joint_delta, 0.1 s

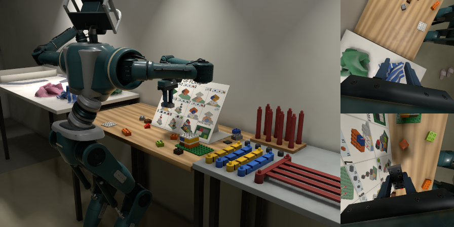R joints 87 49 -86 129 -91 92 -20, 341 -157 164, 0 1 -100, -99 -16 0, 30. L joints 98 102 -70 98 114 -113 -70, 285 501 322, 9 -33 -94, -97 -24 -1, 40. Torso joints 338. Base. Camera -785 -1367 584, 66 70 -28, 73 -69 -1

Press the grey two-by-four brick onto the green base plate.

R489619508531498496432470 L500500500501500500500500 B500500500
